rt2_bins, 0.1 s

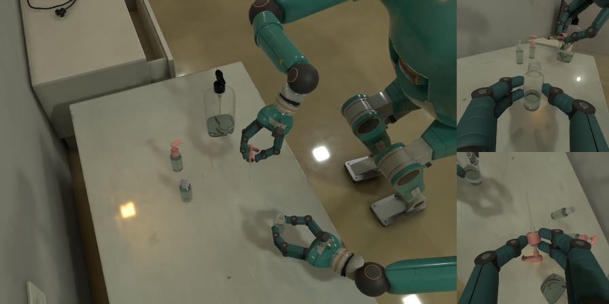R 609 30 567, 55 15 -82, 76 -48 43, 14, tips 0 -15 145, 12 17 146, -12 14 146. L 602 217 502, 48 -85 -21, -87 -50 3, 25, tips 0 21 145, 12 -20 146, -12 -21 146. Camera 886 600 1455, -20 -55 -81, -94 35 0

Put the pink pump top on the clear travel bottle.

0 127 131 132 119 122 151 255 128 128 128 128 128 128 128 128 128 128 128 128 128 128 128 235 128 128 128 128 128 128 128 128 128
